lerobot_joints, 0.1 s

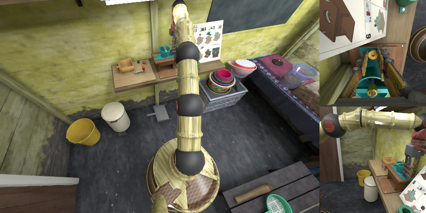R joints 34 54 2 35 0 89 -109, 706 -447 919, 1 0 -100, -97 26 0, 24. Torso joints 6. Base. Camera 36 146 1485, 44 -30 -84, -56 -83 0
{"j1.pos": 33.6, "j2.pos": 53.8, "j3.pos": 1.7, "j4.pos": 34.6, "j5.pos": 0.3, "j6.pos": 89.3, "j7.pos": -108.5, "grip.pos": 18, "t1.pos": 6.4, "forward.pos": 0.0, "left.pos": 0.0, "turn_left.pos": 0.0}

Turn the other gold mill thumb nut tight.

{"j1.pos": 33.5, "j2.pos": 54.0, "j3.pos": 1.5, "j4.pos": 34.3, "j5.pos": 0.2, "j6.pos": 89.6, "j7.pos": -83.7, "grip.pos": 12, "t1.pos": 6.4, "forward.pos": -0.1, "left.pos": 0.0, "turn_left.pos": 0.0}
